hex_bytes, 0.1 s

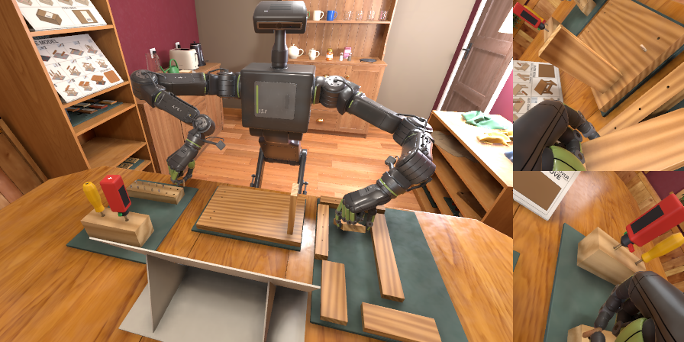R -270 528 716, -20 98 0, -57 -11 -81, 0, tips 17 36 106, 19 53 107, 7 44 67, -10 41 59, -22 40 54. L 268 514 494, -3 99 -17, 98 -1 -19, 37, tips 16 -10 124, 15 -82 125, 6 -44 67, -10 -41 59, -22 -41 54. Base. Camera 1397, 0 56 83, 100 0 0

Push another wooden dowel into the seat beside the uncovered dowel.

9027837C47D7817731FFF8008008008008008008008008008008008008008008008498047287CF7E5768C39800800800800800800800800800800800800800800800800800800
